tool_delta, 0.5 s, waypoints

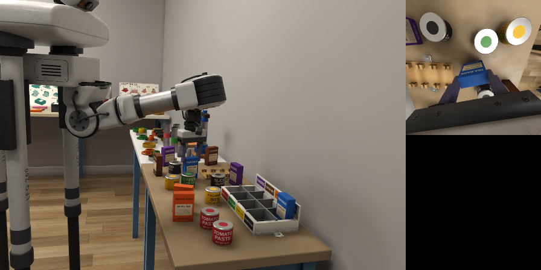R -27 364 1313, 0 100 1, -85 1 -53, 59. Base. Camera 452, 1 20 98, 100 -6 0

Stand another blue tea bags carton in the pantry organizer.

R544499442499500473498 B500500500
